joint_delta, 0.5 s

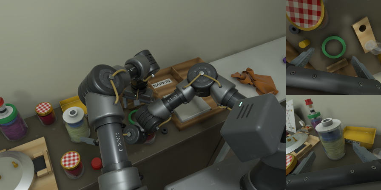R joints 95 -14 -116 90 -15 -53 -51, 549 260 94, 69 64 -34, 68 -73 0, 110. L joints 111 -2 -119 74 -67 28 125, 584 39 78, 0 0 -100, 66 75 0, 110. Torso joints 737. Base. Camera -11 300 855, 62 -29 -73, -40 -92 3

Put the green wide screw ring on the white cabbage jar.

R500500499500501500499500 L492501500501504490501500 B500500500
